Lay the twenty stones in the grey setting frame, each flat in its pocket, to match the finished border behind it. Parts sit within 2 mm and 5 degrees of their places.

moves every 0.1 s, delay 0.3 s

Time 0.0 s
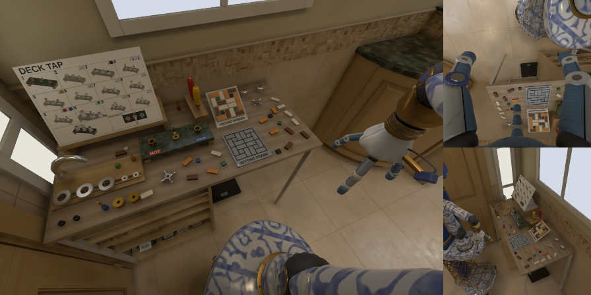C553 R589607309501600500403500525142t500418647i571541647m429541647e546533240

hold
R500497500
R500490500e500491500
R500482500e500482500
R500476500e500478500
R500474500e500479500
R500478500e500480500
R500482500e500480501
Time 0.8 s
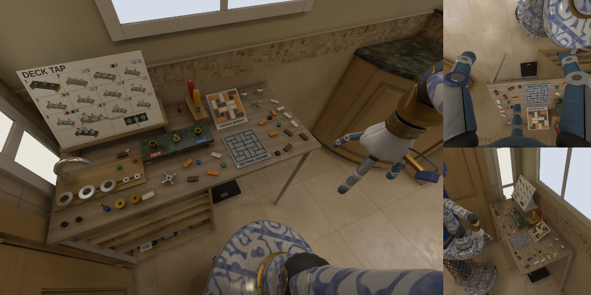C553 R588606308501600500403500525142t500418647i571541647m429541647e546533239

R500489500e500481501
hold
hold
hold
hold
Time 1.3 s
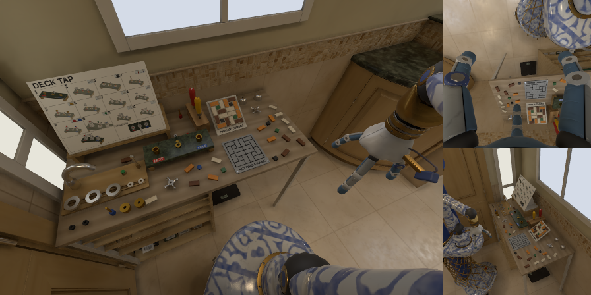C553 R588607309501600500403501525142t500418647i571541647m429541647e546533240

hold
B501501502
B503504511
B507509524
B511515538
B515520550
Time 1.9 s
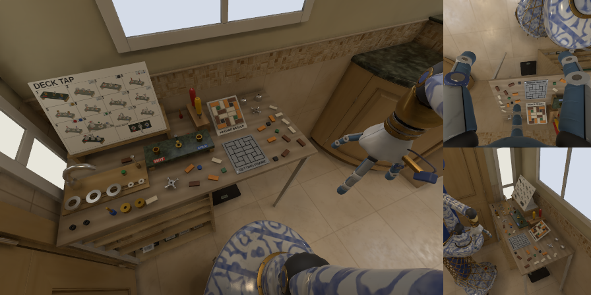C553 R588607309501600500403500525142t500418647i571541647m429541647e546533240

B517524559
B519527567
B521529573
B522530577
B521530576
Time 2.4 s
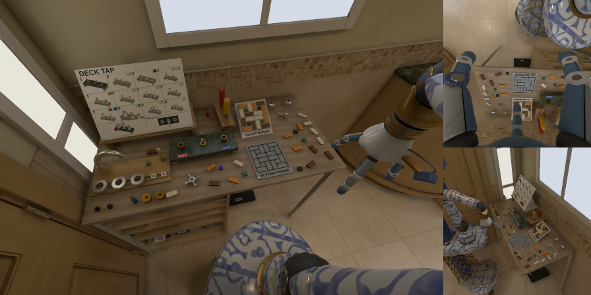C553 R588607309501600500403500525142t500418647i571541647m429541647e547533238

B521530575
R500499499 B520528570
B518526565
B515522554
B513517544
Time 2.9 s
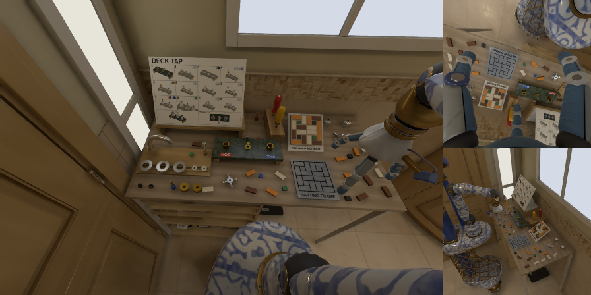C553 R588607309501600500403501525142t500418647i571541647m429541647e548533238

B510512532
B506507519
hold
hold
hold
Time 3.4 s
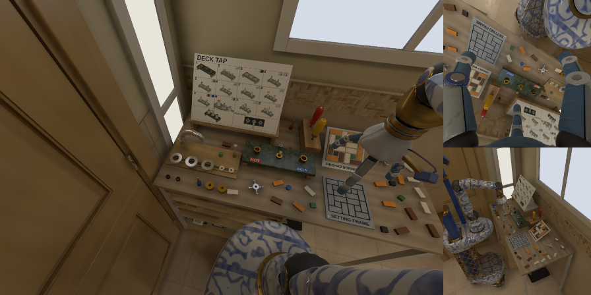C553 R589607308501600500403501525142t500418647i571541647m429541647e547533239

hold
hold
hold
R505502502500506500500t500502500i499499500m501499500
R508504504500511499500t500507500i494497500m506497500
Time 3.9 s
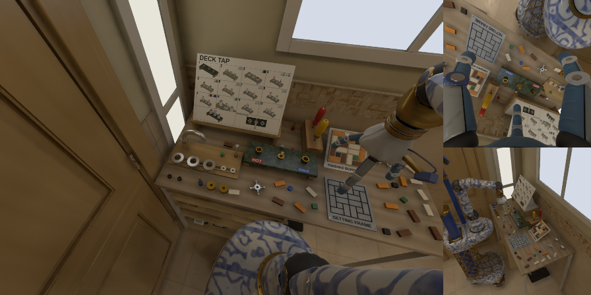C553 R589607308501600500403501525142t500418647i571541647m429541647e546533239

R506504503500508499500t500512500i490494500m510494500
Rt500511500i490495500m510495500
Rt500509500i491495500m509495500
Rt500506500i491495500m509495500
Rt500505500i491494500m509494500
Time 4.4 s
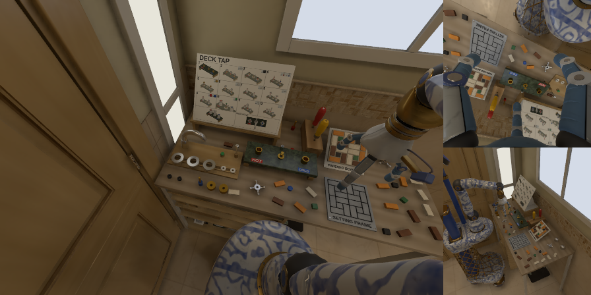C553 R591608309501600500406501535129t500428647i563536647m437536647e547533242

Rt500505500i491495500m509495500
Rt500506500i491495500m509495500
Rt500507500i491495500m509495500
R502500501500502500500t500508500i491494500m510494500
R506503502500508499500t500508500i490494500m510494500
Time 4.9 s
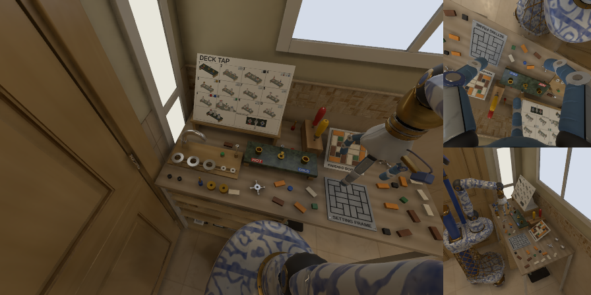C553 R591608309502600500406501535102t500438647i550529647m450529647e547533242

R512507504499515499500t500508500i490494500m510494500
R518511506499523498500t500508500i489494500m511494500
R525516507500531497500t500509500i489494500m511494500
R531521506500537497500t500512500i494496500m506496500
R538525505500543497500t500512499i495497499m505497499
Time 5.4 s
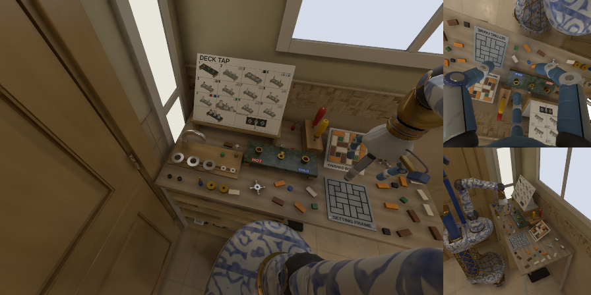C553 R594610311502600499413503549073t500450647i536521647m464521647e547533244

R542530503501548497500t500513499i496498499m503498499e519505533
R546536499501553496500t500502499i495498499m504497499e527508531
R550541494502556496500t500503499i491495498m509495498e533511528
R550545489502557497500t500503500i499500500m501500500e538514525
R548547484503557498500t500504501e541516519
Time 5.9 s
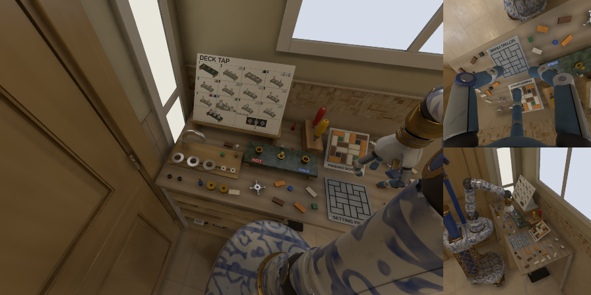C553 R613623313505600496472505596047t500467646i526515646m474515646e553534260

R546549479503557498500t500503501e544518513
R543550476503556498500t500500499i500499500m501499500e544520507
R537549474503553499500t500502500i501500501m499500501e543521501
R531545473504548499500t500501500e539520495
R525539474503542499500e533518492
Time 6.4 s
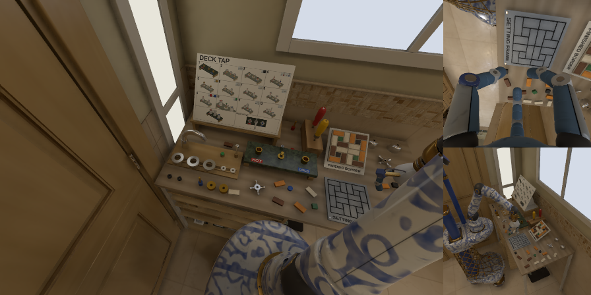C553 R639648305503600494569502572041t500470647i524514646m476514646e574542273

R520534477503537500500e528517490
R515528482503529500500e522514490
R510520486502521500500e516510492
R505511492501513500500e509505495
R502505496
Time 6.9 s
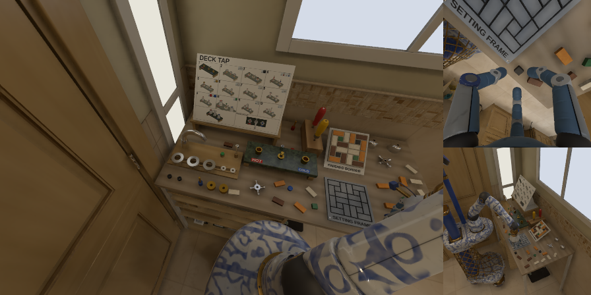C553 R653670292500600498600500500041t500471646i525514647m475514647e594553271

R500501499500501499500
hold
hold
R500507500500501500500
R500515499500503500500
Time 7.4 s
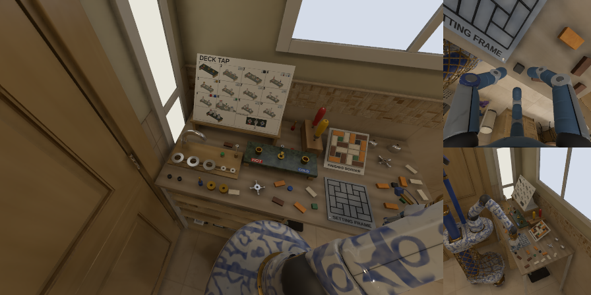C553 R655675289500600500599500484041t500471646i525514647m475514647e599556269

R500518499500504500500
R499517499500503500500
R499514499
R499510500
R500507500
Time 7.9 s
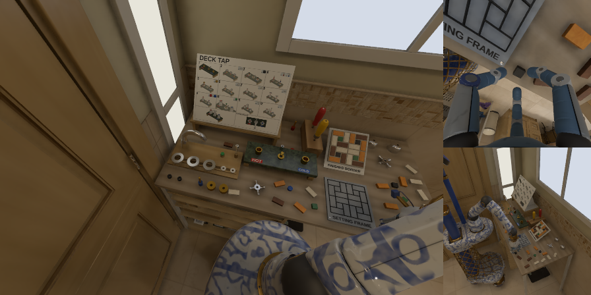C553 R655681288500600500598500480041t500471646i525514647m475514647e601559270

R500505500
R500503500
hold
hold
Rt500505500i494497499m506497499
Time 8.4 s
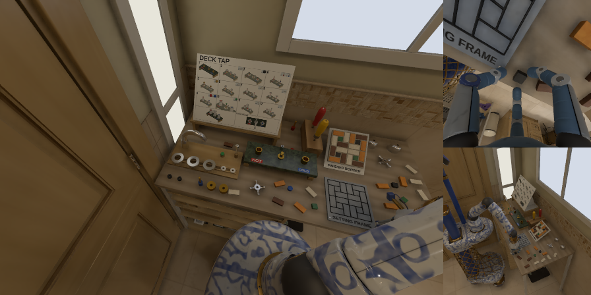C553 R655685288500600500598500480041t500471646i525514647m475514647e604561271

R500500500500501500500t500510500i489494499m511494499
R499500500t500511501i489494500m511494500
Rt500506500i496498500m504498500
Rt500503499i496497498m504498498
Rt500503497i494496496m506497496
Rt500502498
Rt500504499i493497498m507496498
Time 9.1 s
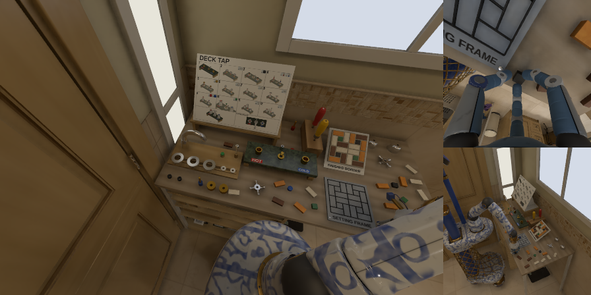C553 R654685288500600500598500479021t500482647i516509647m484509647e604561271

Ri492497498m507497498
Rt500504499i491497497m508496497
Rm509497496
hold
R499497500
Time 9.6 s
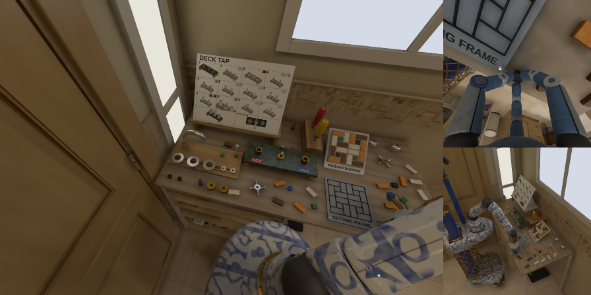C553 R655685288500600500598500479014t500486645i514506646m486507646e604561271

R499492502
R498484508
R495478517
R491482533500501500500
R487488547500502500500
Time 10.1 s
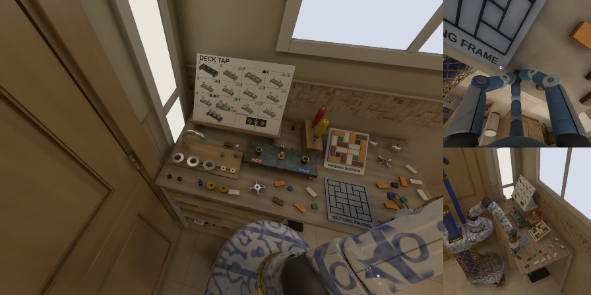C553 R654684288500600500598500479012t500488644i514505646m486506646e603560271

R485495553500502501500
R484498553500502501500
R486500546500502500500
R489500538
R492500527500501500500
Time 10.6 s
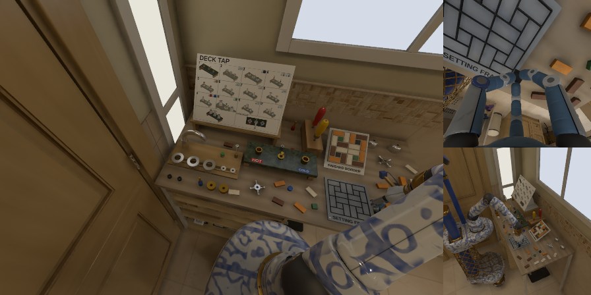C553 R649676307500600500597500477012t500488644i514505646m486505646e596558280

R495500518
R498500509
hold
hold
hold
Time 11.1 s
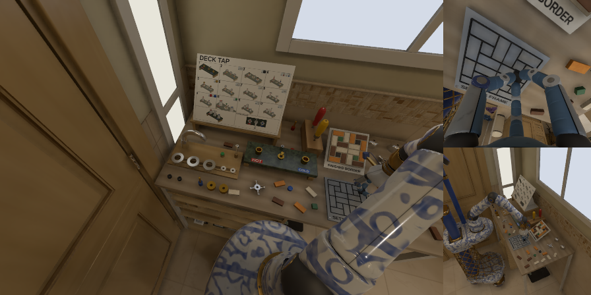C553 R644676326500600499597500474012t500488644i514505646m486505646e593562289

hold
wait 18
R501505500501502502500
R502510501502503503500
R503510501
R501509500
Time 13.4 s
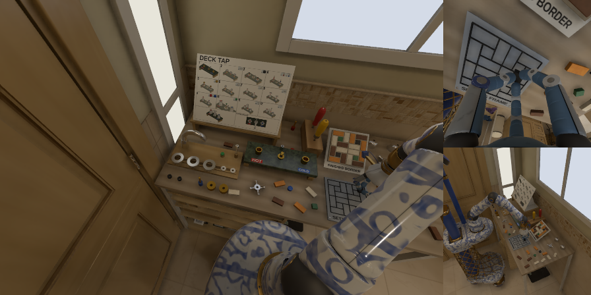C553 R644676326499600500597501474012t500488644i514505646m486505646e593562290

R500507500
R500507500
R500507500
R500506500
hold
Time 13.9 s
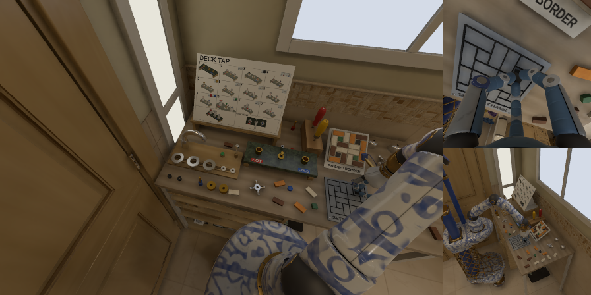C553 R645681327497600501596503472012t500488644i514505646m486505646e596565290

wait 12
Rt500499500i492499496m508499496
Rt500493502i499503499m501502499
Rt500482503i510510501m490509501
Rt500477503i517514502m483513502
Rt500482501i517512501m482512501
Ri511507500m489507500
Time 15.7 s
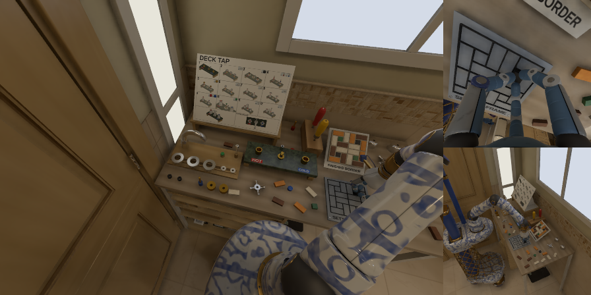C553 R645683327497600502596503472013t500487644i514504645m486505645e597566291

hold
Rm499501500
R500499500e502500496
R500498500
R500497499
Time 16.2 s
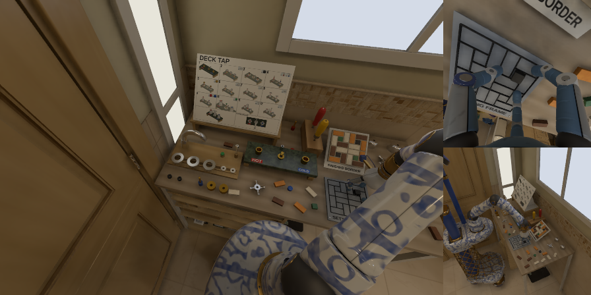C553 R645683327497600502596503472057t500464646i532518646m468518646e597566291

R501494498
R503492495500502501500
R510492487499507500500
R517493478499513500500
R522495472499521500500
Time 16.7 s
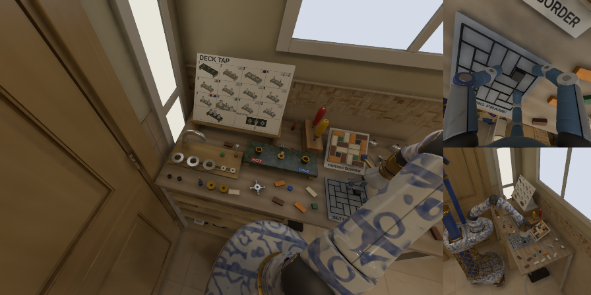C553 R645681326497600502596503472058t500463646i532519646m468519646e597565289

R525497468499528500500
R525499468499530499500
R524500468498530499500
R524500468498530499500
R524500468499531499500
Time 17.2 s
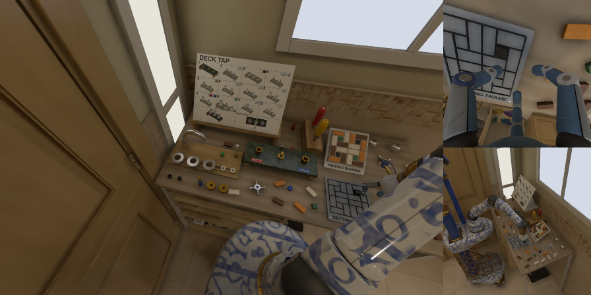C553 R654679314497600501583503445058t500463646i532519646m468519646e599564285

R524500468499530499500
R522501471499529499500
R517502479499523499500
R510502486499516499500
R505501493499508499500
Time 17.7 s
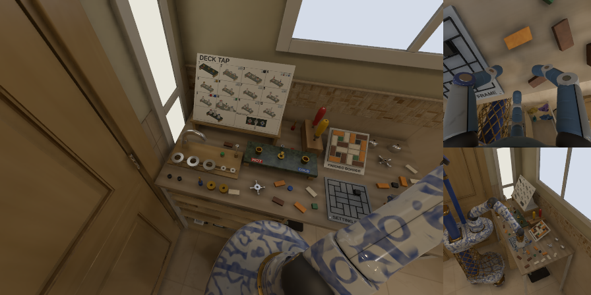C553 R666678297499600500541501409058t500463646i532519646m468519646e604567282

R501501498500503500500
hold
hold
R499504501500499499500
R498509501500498499500
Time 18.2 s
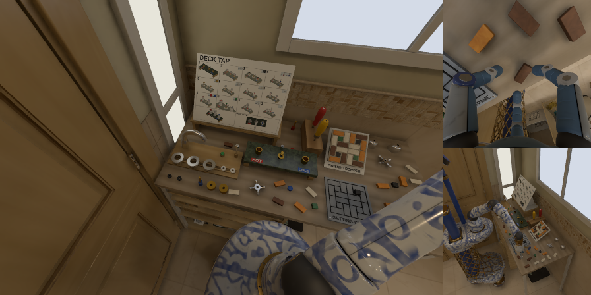C553 R672679290500600500516500401058t500463646i532519646m468519646e606570281

R498511501
R500510500
R500507500
R500505500
hold
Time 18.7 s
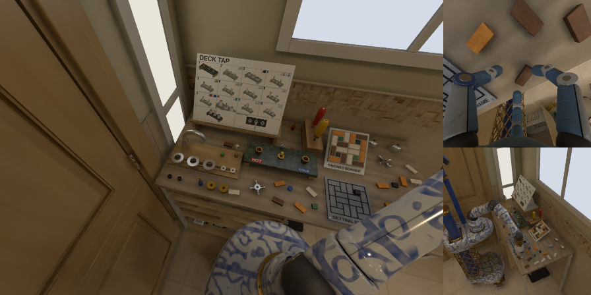C553 R671682291500600500517500401058t500463646i532519646m468519646e607571282

R500501500
hold
hold
Rt500505500i496497500m504497500
Rt500511500i491495500m509495500
Rt500511500i490494500m510494500
